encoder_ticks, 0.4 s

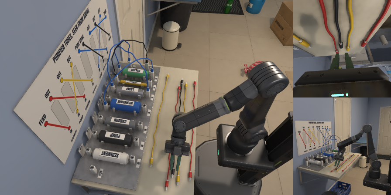R joints -23 23 93 51 57 86, 446 276 54, -1 71 -71, -100 -1 0, 18. Torso joints 325. Base. Camera 517 608 999, 11 -60 -79, -99 -17 0
1790,2310,3104,2633,2692,3022,18,325,0,0,2048

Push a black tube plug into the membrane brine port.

1790,2329,3123,2654,2659,2996,18,325,0,0,2048
